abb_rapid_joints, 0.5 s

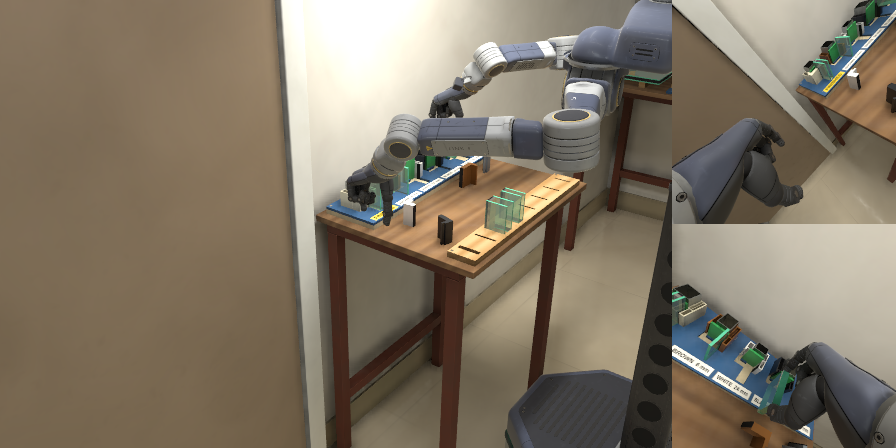R joints 11 76 -83 85 38 -86 72, 550 17 175, 2 -3 -100, 100 0 2, 33, tips 15 14 124, 14 79 125, 7 45 63, -10 42 56, -22 42 51. L joints 103 89 -96 83 115 -55 -45, 390 539 180, 0 0 -100, -96 26 0, 43, tips 15 -7 125, 15 -86 125, 6 -43 74, -10 -40 66, -21 -39 59. Torso joints 643. Base. Camera -464 1627 880, 59 -66 -46, -76 -65 -3
T_ROB_R: MoveAbsJ [10.6,75.6,-82.9,85.4,37.7,-85.7,72.1], vmax, fine, tool0;
T_ROB_R: g_MoveTo 32.7;
T_ROB_R: Set_thumb [15.0,14.2,124.3];
T_ROB_R: Set_index [14.2,78.7,125.2];
T_ROB_R: Set_middle [6.7,45.1,62.6];
T_ROB_R: Set_ring [-10.4,42.1,55.9];
T_ROB_R: Set_little [-22.0,41.9,50.8];
T_ROB_L: MoveAbsJ [102.9,89.0,-96.1,82.8,114.9,-54.7,-44.6], vmax, fine, tool0;
T_ROB_L: g_MoveTo 43.4;
T_ROB_L: Set_thumb [14.9,-6.5,124.5];
T_ROB_L: Set_index [15.3,-86.5,125.1];
T_ROB_L: Set_middle [6.2,-43.3,74.3];
T_ROB_L: Set_ring [-9.9,-39.8,65.5];
T_ROB_L: Set_little [-21.1,-39.3,59.5];
Set_torso [642.8];
Set_base [0.0,0.0,0.0];

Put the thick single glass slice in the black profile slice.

T_ROB_R: MoveAbsJ [15.5,72.2,-86.4,78.4,35.1,-76.3,65.5], vmax, fine, tool0;
T_ROB_R: g_MoveTo 17.7;
T_ROB_R: Set_thumb [17.2,44.5,117.2];
T_ROB_R: Set_index [17.7,49.9,118.4];
T_ROB_R: Set_middle [6.7,44.4,63.1];
T_ROB_R: Set_ring [-10.6,42.3,55.8];
T_ROB_R: Set_little [-21.6,41.9,50.7];
T_ROB_L: MoveAbsJ [102.9,89.0,-96.0,82.8,115.0,-54.8,-44.7], vmax, fine, tool0;
T_ROB_L: g_MoveTo 43.5;
T_ROB_L: Set_thumb [14.9,-6.6,124.5];
T_ROB_L: Set_index [14.6,-87.4,125.9];
T_ROB_L: Set_middle [6.2,-43.3,74.4];
T_ROB_L: Set_ring [-10.0,-39.9,65.7];
T_ROB_L: Set_little [-21.0,-39.7,58.8];
Set_base [0.0,0.1,0.0];
